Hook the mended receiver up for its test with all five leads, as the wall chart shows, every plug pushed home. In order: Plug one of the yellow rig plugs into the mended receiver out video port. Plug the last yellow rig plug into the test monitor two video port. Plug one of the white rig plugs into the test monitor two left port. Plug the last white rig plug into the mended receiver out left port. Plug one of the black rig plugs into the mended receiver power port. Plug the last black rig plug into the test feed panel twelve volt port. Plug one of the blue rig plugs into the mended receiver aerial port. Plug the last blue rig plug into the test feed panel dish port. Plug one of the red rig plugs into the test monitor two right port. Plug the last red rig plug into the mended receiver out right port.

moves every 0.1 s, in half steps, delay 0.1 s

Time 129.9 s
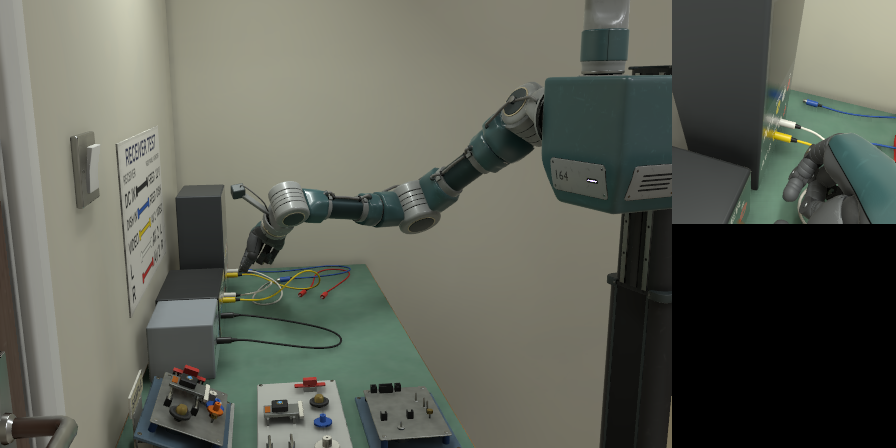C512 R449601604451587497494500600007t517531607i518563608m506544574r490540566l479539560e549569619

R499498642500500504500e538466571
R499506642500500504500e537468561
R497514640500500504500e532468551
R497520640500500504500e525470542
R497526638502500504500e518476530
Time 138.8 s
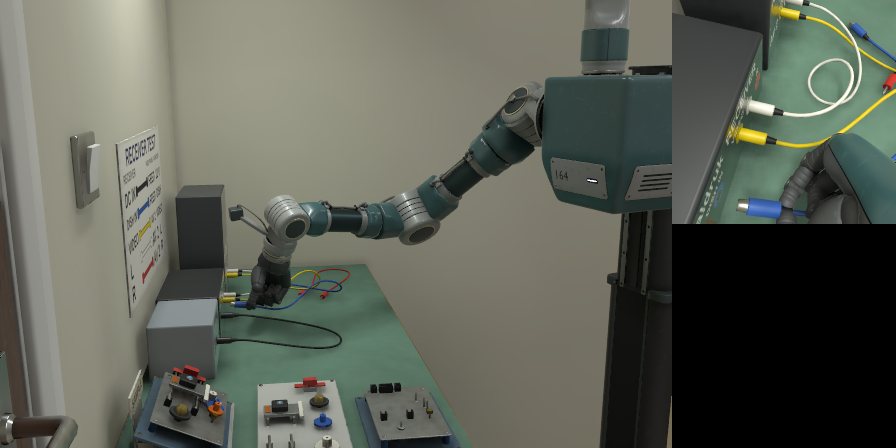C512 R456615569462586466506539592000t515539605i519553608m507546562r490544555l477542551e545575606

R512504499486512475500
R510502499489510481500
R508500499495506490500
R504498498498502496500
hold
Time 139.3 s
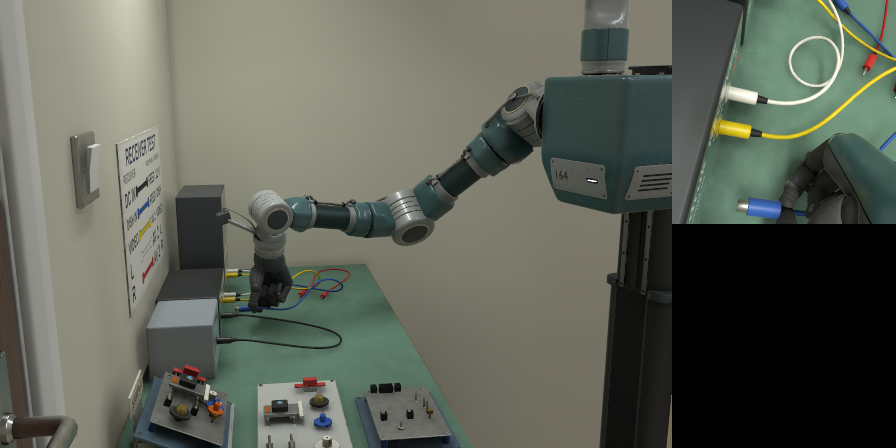C512 R459616569474588461520545587000t515539605i519553608m507546562r490544555l477542551e541574601

hold
R492498499
R484496499
R478496496
R480496496500500502500
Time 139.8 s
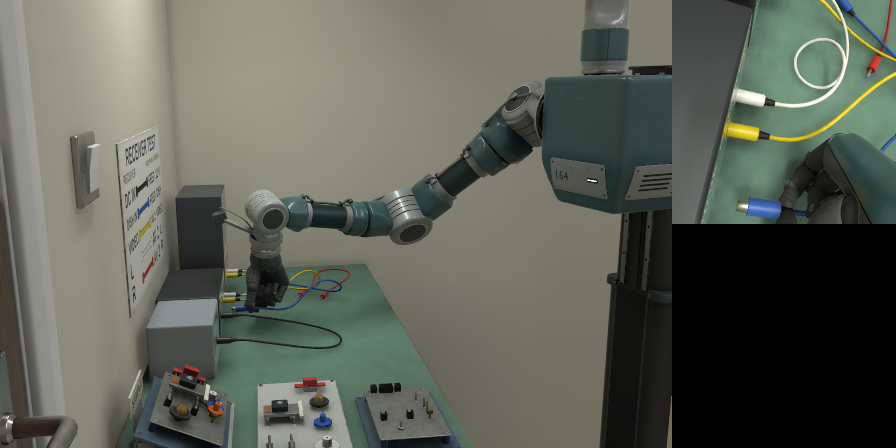C512 R456616569474588461520545587000t515539605i519553608m507546562r490544555l477542551e540573600

R484496497
R490496499
R494498500
hold
hold
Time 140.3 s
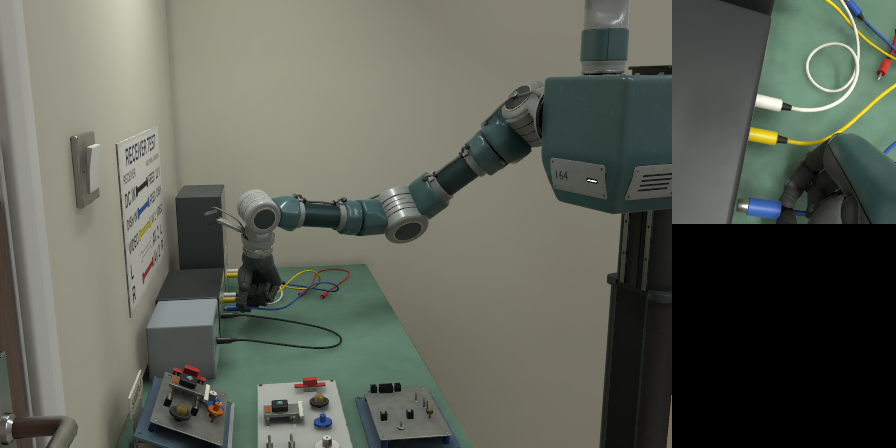C512 R453616569473588461520545587000t515539605i519553608m507546562r490544555l477542551e537572598

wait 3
R502500498
R500500498
R498498498
R496496498
R496498498
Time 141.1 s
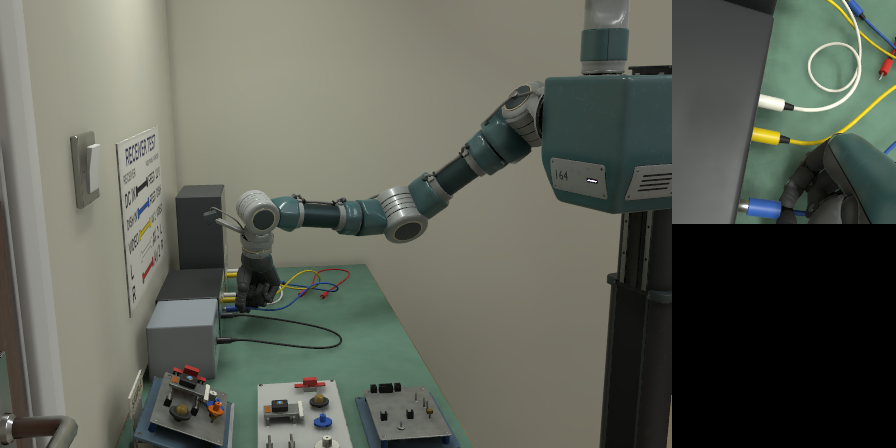C512 R452616569473588461520545587000t515539605i519553608m507546562r490544555l477542551e537571597

R494498498
R492498497t504515492i503485490m500499501r500499500l501500500
R488498497t505517490i504483487
R490498497500500500500t506519488i505481485
Rt507521486i505479483
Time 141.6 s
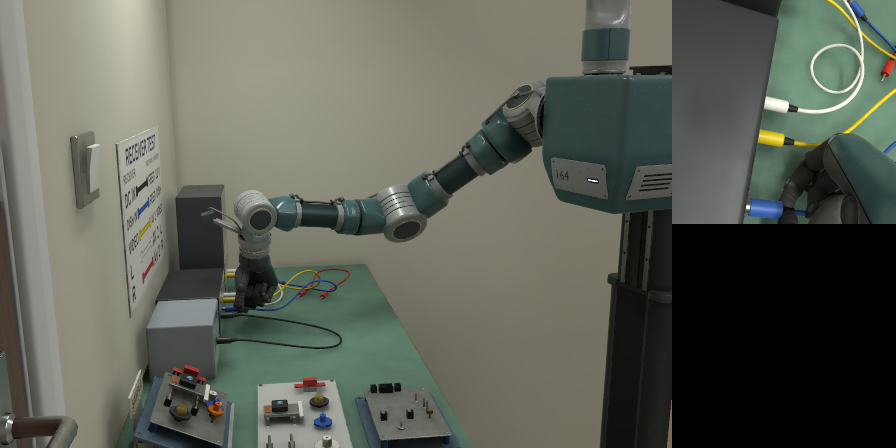C512 R451616569474588461520545587000t514540605i519553608m507545562r490543556l478542551e536571596

Rt508523484i506477480
Ri506476479
hold
hold
R495494494
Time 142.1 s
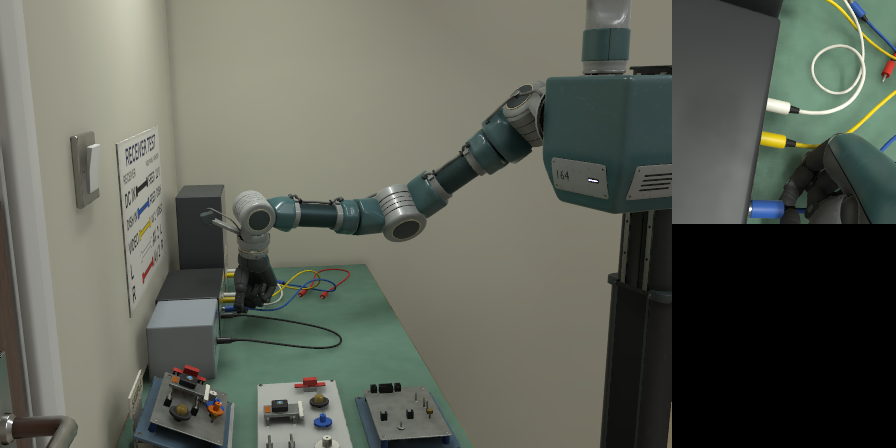C512 R451616569474588461521544587000t514541604i519553608m507545562r490543556l478542551e536571596

R495494492
R493492489
hold
R493492491
R493492491
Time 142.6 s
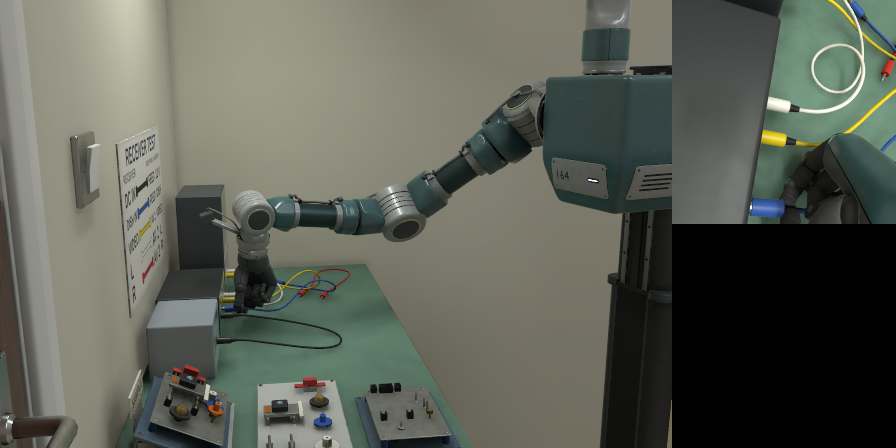C512 R451616568474588461521544587000t514542604i519553608m507545563r490543556l478542551e536570595

hold
R493492491
hold
hold
hold
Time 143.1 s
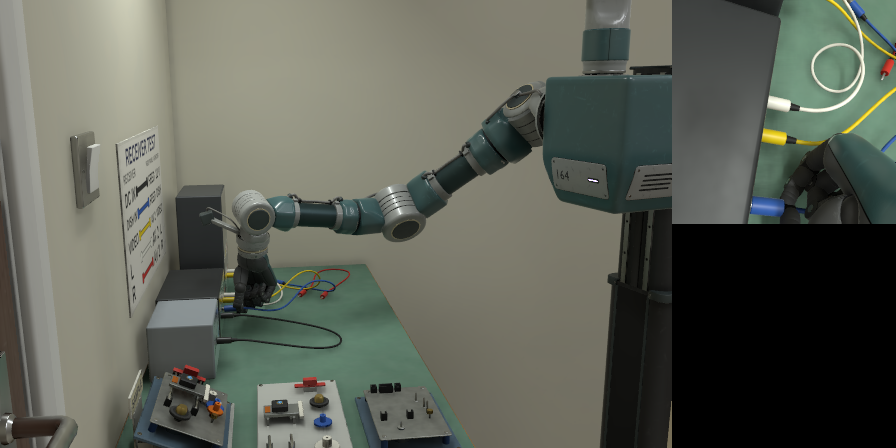C512 R451616568474588461521544587000t514542603i519554608m507545563r490543556l478542551e535570595

R491494493
R489492493
R487492493
R485492493
hold
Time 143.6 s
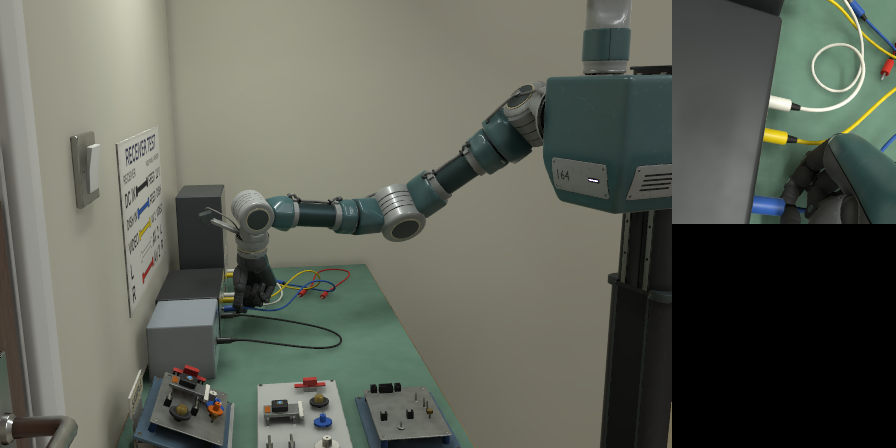C512 R451616568474588461521544587000t514542603i519554609m507545563r490543556l478542551e535570594

R483492491
hold
hold
R485492493
hold
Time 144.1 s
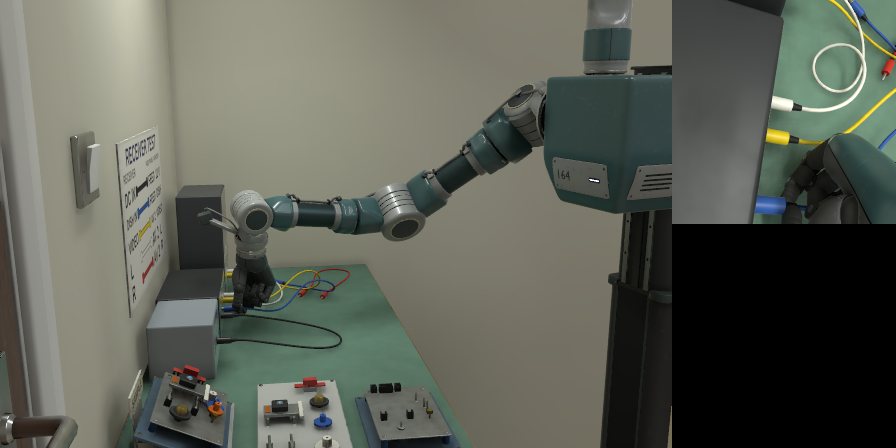C512 R450616568474589461521544587000t514544602i518555609m507545563r490543556l478542551e535570594

hold
hold
hold
hold
hold
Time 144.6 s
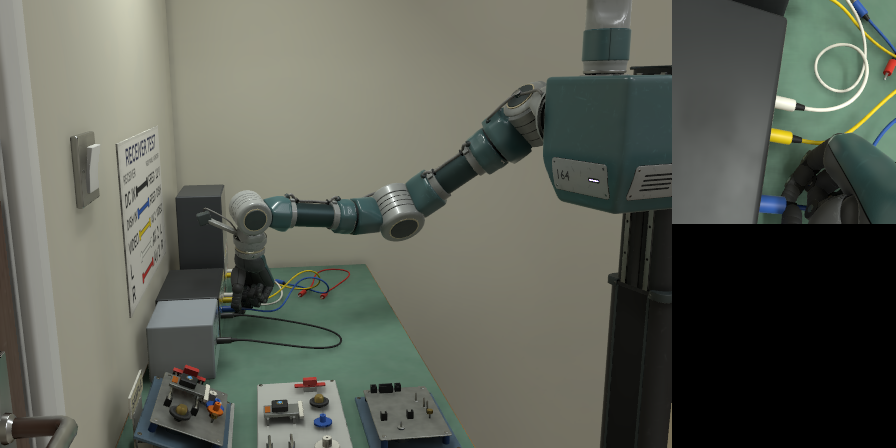C512 R450616568474588461521544587000t514544602i518556609m507545563r490543556l478542551e534570594

hold
hold
hold
hold
hold
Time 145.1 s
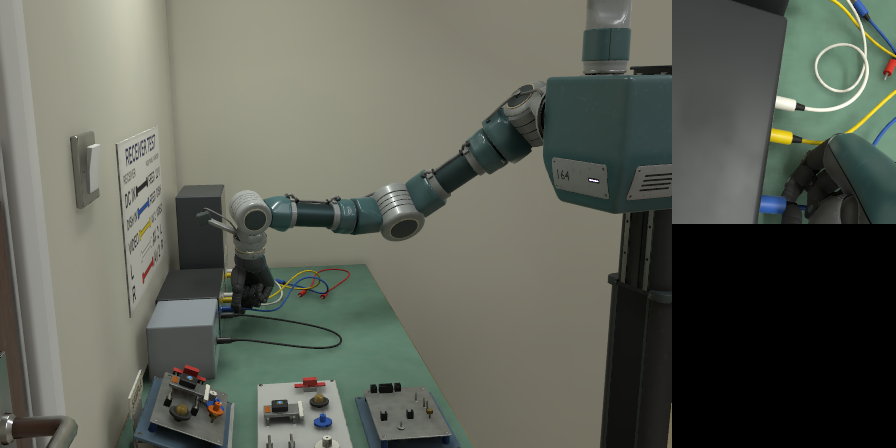C512 R450616568474588461521544587000t514544602i518556609m507545563r490543556l478542551e534570594

hold
R487492493
R485490493
R483490493
R481490492
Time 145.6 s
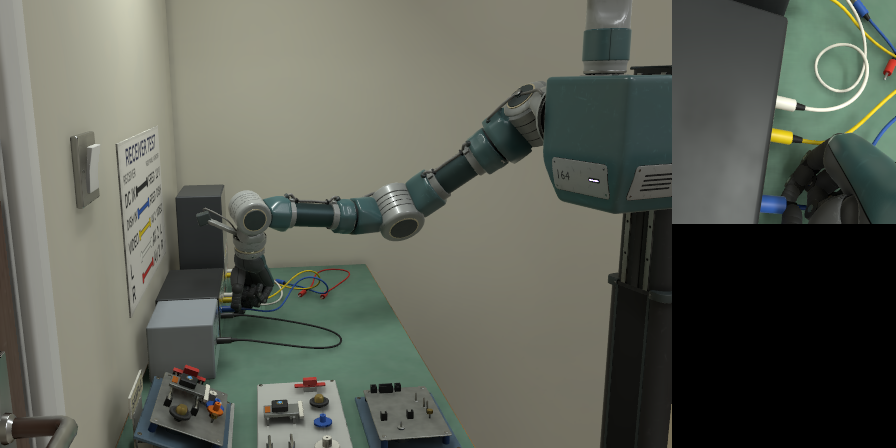C512 R449616568474589461521544587000t514544602i518556609m507545563r490543556l478542551e534569593

R480492494
Rt508519488
hold
hold
R492496497t507516490i506475480m500500501r500500501l500500501e497494508
R502498500t505505498i503486490m500499505r500499504l501499503
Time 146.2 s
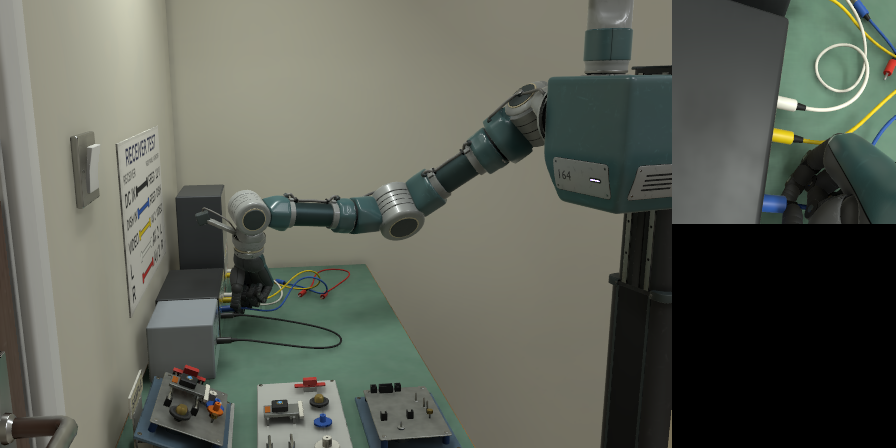C512 R449616567474589461521544587000t514545602i518556609m507545563r490543556l478542551e534569593

R504498500t504492504i500501497m500498508r500497509l501498506
R504496500t503487506i499507499m500500506r500499506l501498507
R502490500t504487506i499508499m500500506r500499503
R504484504t503488504i499507500m499500505r500500502l500499503
R509476511t501496500i500502500m500499503
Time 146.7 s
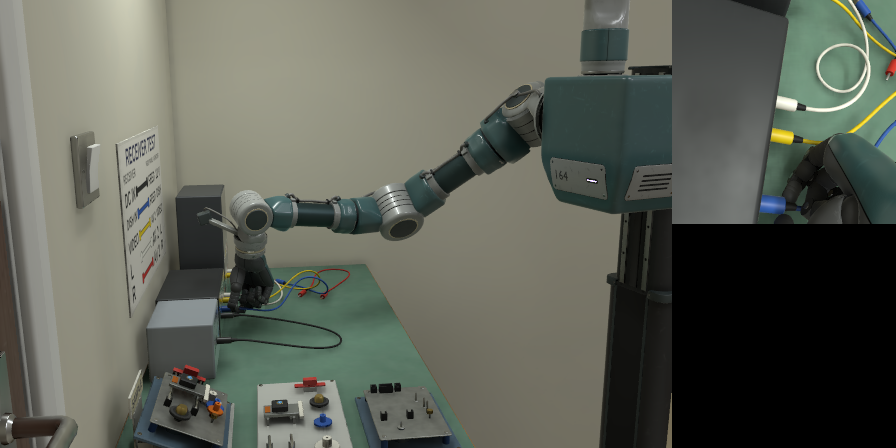C512 R449615568473588461520545587006t518531608i518562608m507544571r490541563l479540558e535569596

R514470519502500500500t500501498m500500502r500500502
R515468535506506502500t499503498i500498500r500500502l500500501
R518470550510512505500
R523468568516518505500
R527464586519522508500
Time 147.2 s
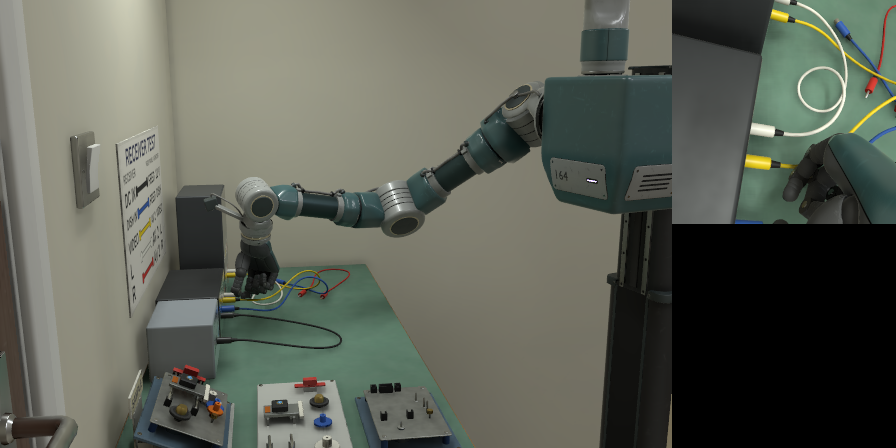C512 R452609576470589466524541588007t517531606i518563608m507543574r490540566l478539560e538569603

R530462603523526508500
R533464611527528508500e521482560
R533470615530530506500
R535480619530532506500
R535496619530532504500
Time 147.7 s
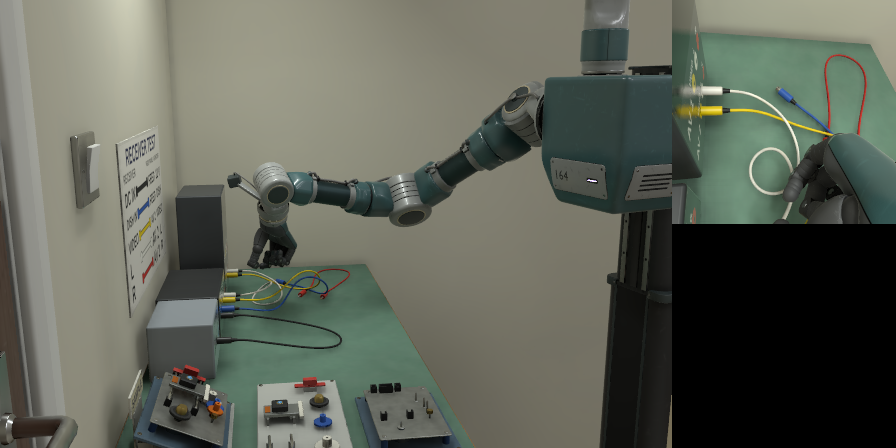C512 R459601601460591492540526588007t517531606i518562608m507543574r490540566l478539560e543566615

R533512617530530502500
R531530611528528500500
R528544603526526500500e514498519
R523552584522522500500
R517554562516516499500
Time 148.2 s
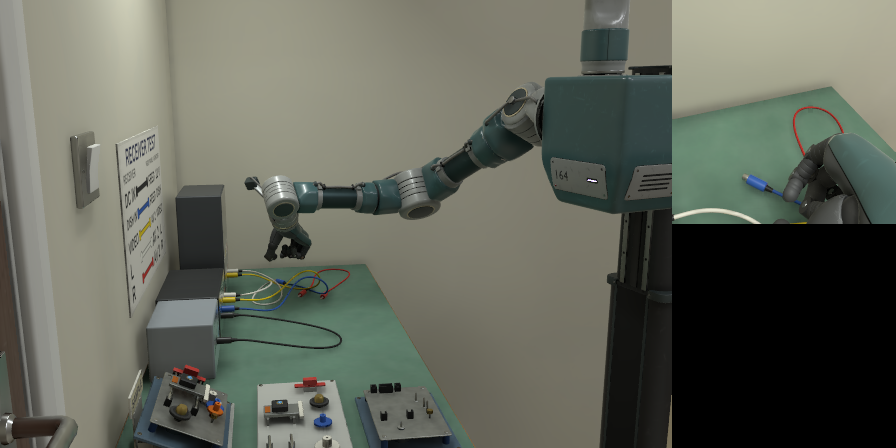C512 R466606631461589523562507578007t517531606i518562608m507543574r490540566l478539560e549565623

R511548535510510501500
R509540517
R506522504502502500500
R504508500
hold
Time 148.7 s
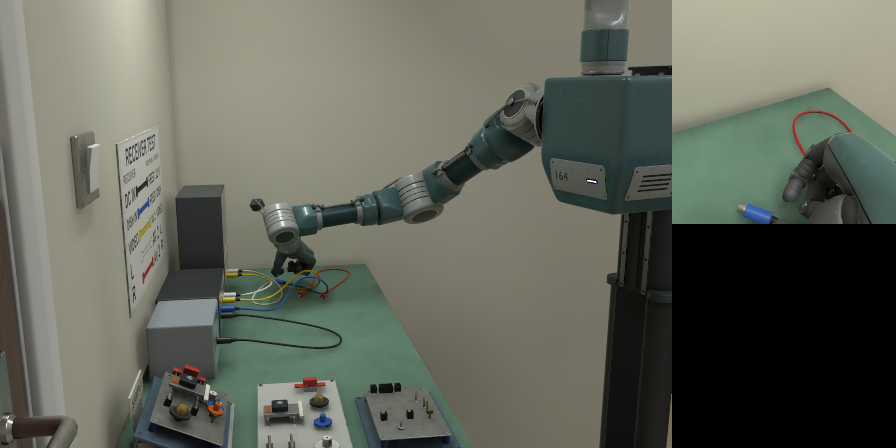C512 R469618641464587534568500573007t517531606i518562608m507543574r490540566l478539560e550567622

hold
R495510508t500497500i500503500
R489522515
R489534517
R491534513
R495530508
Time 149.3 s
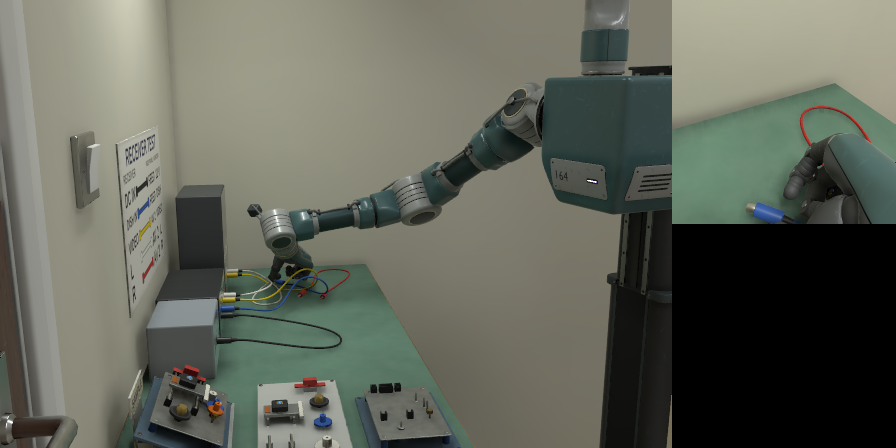C512 R467623644464587534568500573011t517529606i518565608m507543574r490540566l478539560e548568619

R500520504
R502512500t500500501
hold
hold
Rt500500501i500499500
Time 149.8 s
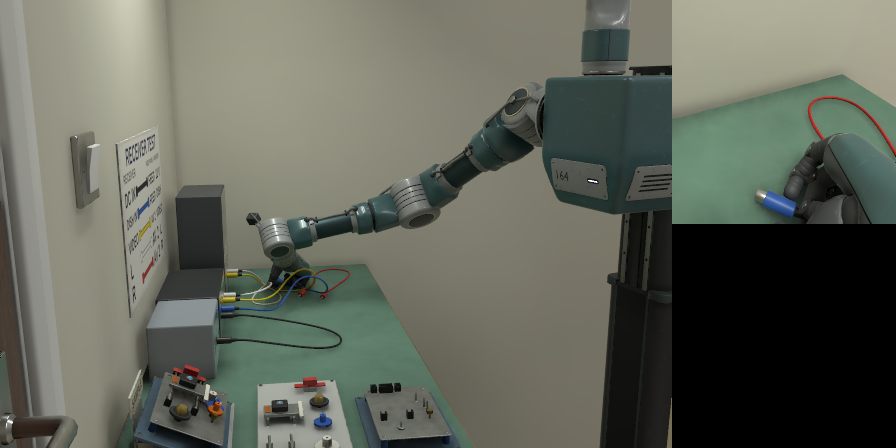C512 R466626645463587534568500573011t518529606i518565608m507543574r490540566l478539560e547569617

R502502500t500504501i500495500
hold
R504502500i501495500
Rt500503500i501495500
Rt499503500i500495500
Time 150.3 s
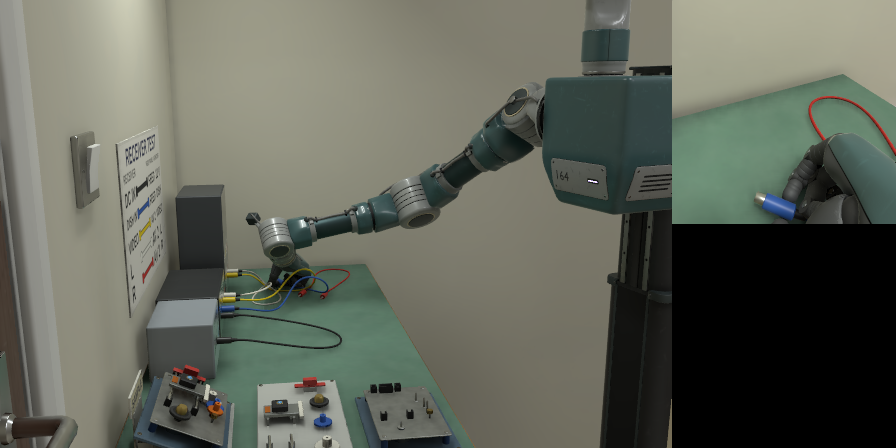C512 R466626645463587534568501573006t518531606i518560608m507543574r490540566l478539560e547569618

Ri500495500
Rt499503500i500497500
Rt500509496i502491495m500500499r500500499l501500499
Rt501519489i504482488m500500497r500500497l501500497
Rt503526482i506476481
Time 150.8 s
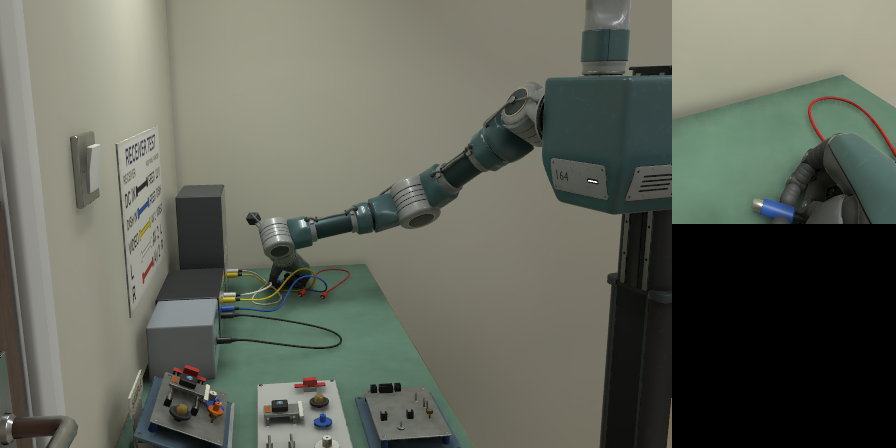C512 R466626645463587534568500573001t518534606i519556608m507543574r490540566l479539559e547569618

Rm500500497r500500497
Rm500500497r500500497l501500497
R504494500t503525483m500500497
R508480501500498500500m500500497r500500497
R514462503498494502500i506477483m500500497r500500497l500500498
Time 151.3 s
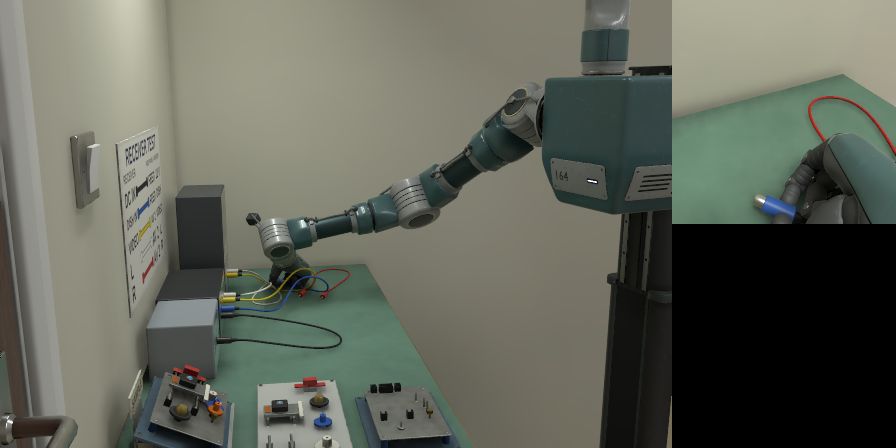C512 R466626645464587534568500573000t519536606i519555607m507543569r491540561l480539555e548569618

R527446508496488506500t502521487i505480487m500500497l500500498e541476564
R531446511493486507500t501517490i504483490m500500497r499501497l500500498
R523464508496490504500t501514492i503486492m500500497l500501498
Rm500500497r500501498
Rt501513493i503487492m500501498r500501498
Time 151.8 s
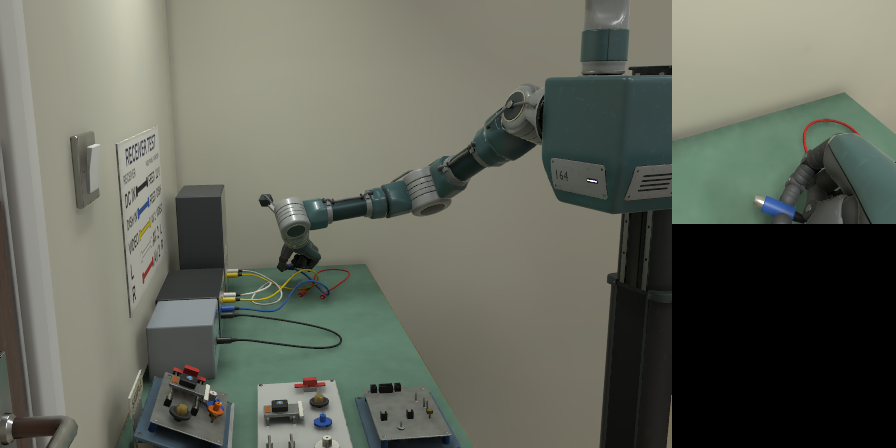C512 R471616647458587527562505578000t518535606i519556608m507544564r490541557l479540552e555564630

R500500498500500500500t501513493r500501499l500501499
Rm500501499r499501499
R514492503498496502500
R537470511491482507500
R557452513485472511500e578422597
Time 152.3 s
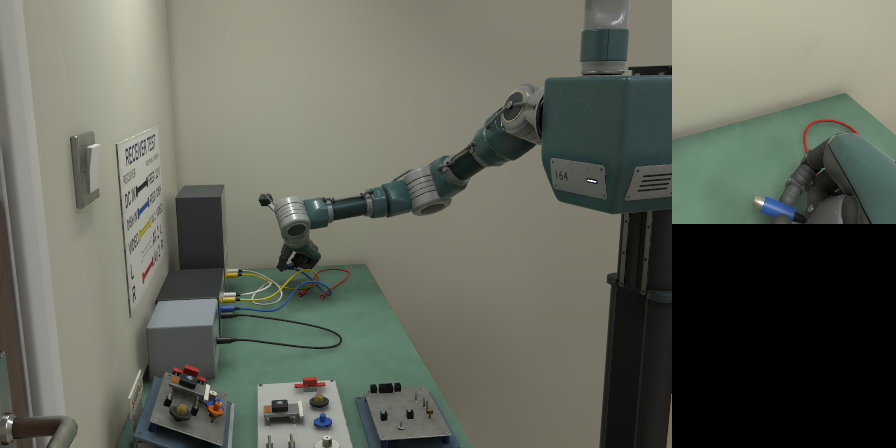C512 R471616647457587526560506580000t518535606i519555608m507545562r490542556l478541551e560562634

R560452501485470509500t501515492i503485491r500501500l500501500e571404592
R549464486488474505500t502518490i504483489e551412564
R542476477488476505500t502519488i504482487e547436544
R543478465484472505500t502518489i504483488e564468533
R552480450482468505500t502517490i504483489e583510521
